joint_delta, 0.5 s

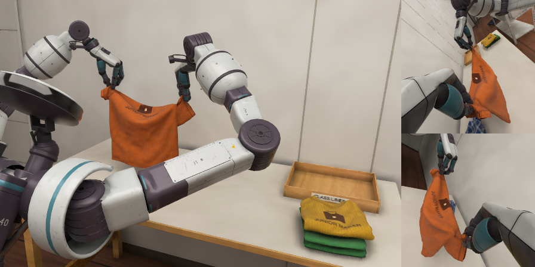R joints 144 45 -66 95 93 -81 9, 779 -137 1199, 16 1 -99, 71 69 12, 0, tips 20 48 154, 30 64 155, 6 57 153. L joints 143 46 -61 86 104 -92 -23, 771 213 1214, 18 7 -98, -38 93 0, 0, tips 19 -47 154, 28 -65 156, 6 -63 154. Torso joints 237. Base. Camera -501 -771 1487, 87 38 -30, 41 -91 3

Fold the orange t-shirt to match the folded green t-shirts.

R520493515413514486406500t503521492i498484494m501497499 L547419492406457489486500t505477491i501518493m500505498 T502 B500500500
